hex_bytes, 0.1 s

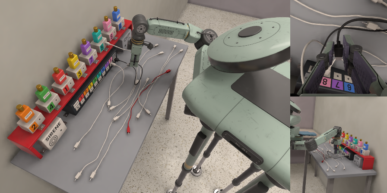R -65 812 846, -16 99 0, 2 0 -100, 16. Base. Camera 894, 0 80 60, 100 0 0

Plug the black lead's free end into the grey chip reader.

8926F17EC8147FF8A0FFF800800800
